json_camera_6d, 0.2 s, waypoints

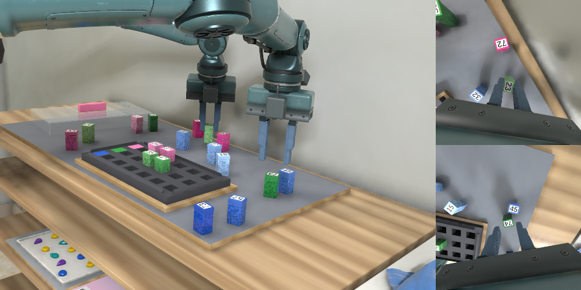R 103 18 883, -6 95 29, 94 15 -29, 34. L -20 -47 1167, -5 88 48, 100 7 -1, 20. Base. Camera 358, 6 -96 -29
{"right": {"position": [0.103, 0.018, 0.883], "rotation": [0.323, -0.258, 0.910, 0.944, 0.151, -0.293], "gripper": 0.034}, "left": {"position": [-0.020, -0.047, 1.167], "rotation": [0.041, -0.474, 0.880, 0.998, 0.067, -0.011], "gripper": 0.020}, "base": [0.000, 0.000, 0.000]}

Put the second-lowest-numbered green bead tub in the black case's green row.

{"right": {"position": [0.103, 0.018, 0.883], "rotation": [0.322, -0.259, 0.911, 0.945, 0.146, -0.293], "gripper": 0.034}, "left": {"position": [-0.026, -0.080, 1.147], "rotation": [0.035, -0.472, 0.881, 0.998, 0.068, -0.004], "gripper": 0.010}, "base": [0.000, 0.000, 0.000]}
